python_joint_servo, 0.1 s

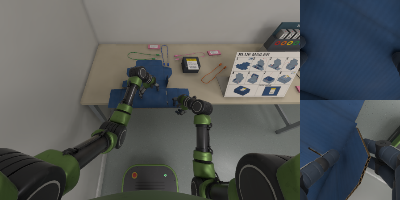R joints 5 -8 117 36 -64 141, 506 -171 830, 22 19 -96, -81 -51 -29, 27, tips 0 -23 145, 12 22 147, -12 22 147. L joints -16 27 74 30 -75 131, 632 3 818, -1 1 -100, 42 -91 -1, 114, tips 0 66 146, 12 -65 147, -12 -65 147. Torso joints 585. Base. Head 0 58. Camera 98 -1 1577, 53 0 -85, 0 -100 0
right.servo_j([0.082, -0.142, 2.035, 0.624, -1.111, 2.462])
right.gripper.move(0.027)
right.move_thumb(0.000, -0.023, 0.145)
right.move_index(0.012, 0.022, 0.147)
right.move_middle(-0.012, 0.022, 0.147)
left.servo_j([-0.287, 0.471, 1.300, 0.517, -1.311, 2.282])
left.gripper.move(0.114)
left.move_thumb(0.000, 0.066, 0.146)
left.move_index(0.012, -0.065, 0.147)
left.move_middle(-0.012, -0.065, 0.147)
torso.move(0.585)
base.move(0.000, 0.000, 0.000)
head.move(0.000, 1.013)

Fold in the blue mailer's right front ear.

right.servo_j([0.069, -0.048, 1.979, 0.589, -1.159, 2.511])
right.move_thumb(0.000, -0.022, 0.145)
right.move_middle(-0.012, 0.022, 0.146)
left.servo_j([-0.280, 0.461, 1.274, 0.533, -1.288, 2.258])
left.gripper.move(0.099)
left.move_thumb(0.000, 0.059, 0.148)
left.move_index(0.012, -0.052, 0.150)
left.move_middle(-0.012, -0.059, 0.149)
torso.move(0.584)
